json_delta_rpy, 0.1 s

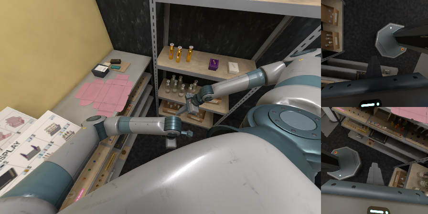R 398 -306 983, 22 45 -87, 90 -44 0, 0. L 250 -155 979, 0 0 -100, -90 44 0, 0. Base. Head -26 57. Camera 116 -34 1654, 48 -23 -84, -44 -90 0

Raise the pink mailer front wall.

{"base": {"forward": 2.1, "left": -1.2, "turn_left": 1.0}}
